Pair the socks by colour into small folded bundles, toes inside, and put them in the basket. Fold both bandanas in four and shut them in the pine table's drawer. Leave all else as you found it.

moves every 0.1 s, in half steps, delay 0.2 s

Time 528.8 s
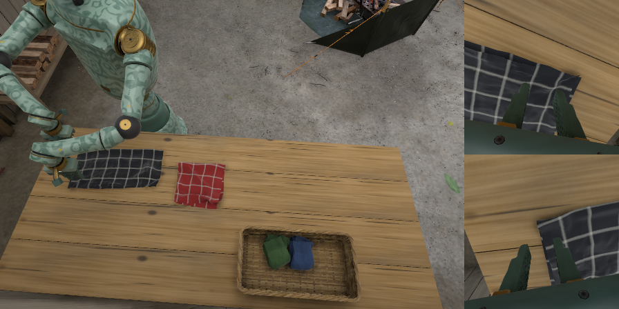C561 R320761402500600500600500503031e273685452 L339758362500600501400500491032e406702389

B500500496
R503498500500498500500 B500500497
hold
R500500500
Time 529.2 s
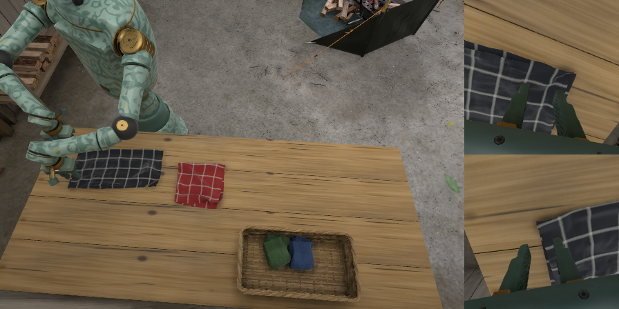C561 R320761402500600500600500503031e274685453 L337758362500600501400500493032e404702388

hold
hold
hold
R504508502 L493510501
R507518502 L483524501500502497500
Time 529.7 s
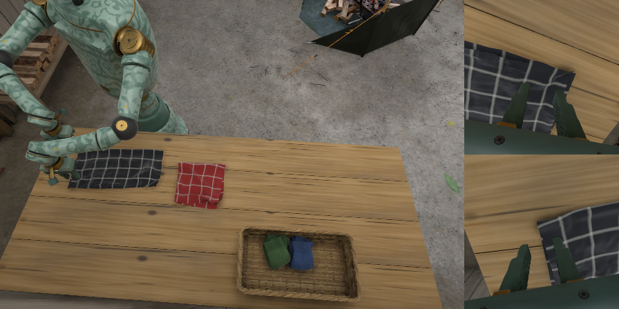C561 R320761402500600500600500503031e274685454 L336758362500600501400500493032e404702388

R510524502 L479530499
R510524502 L479528499500502497500
R510522502499500498500 L479528499499504498500
R508522501 L480528501499504498500
